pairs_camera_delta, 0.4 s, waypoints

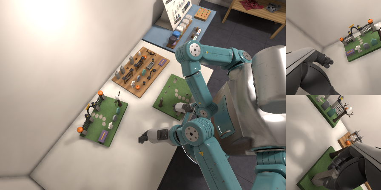R 221 100 899, 8 29 95, -90 -39 20, 17, tips 14 31 124, 21 63 125, 4 63 125. L 55 177 602, 2 45 89, 100 -1 -2, 96, tips 15 12 123, 21 -106 124, 4 -106 125. Base. Camera 941, -2 -45 -89

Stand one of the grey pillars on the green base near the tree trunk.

R: position x=+0 y=+4 z=+9 rotation rx=+0.0 ry=+0.0 rz=+0.1 grip=-15 thumb thumb_x=+0 thumb_y=+11 thumb_z=-3 index index_x=+0 index_y=-7 index_z=-2 middle middle_x=+0 middle_y=-6 middle_z=-2 | L: position x=+0 y=+0 z=+0 | base forward=+0 left=+0 turn_left=+0.0
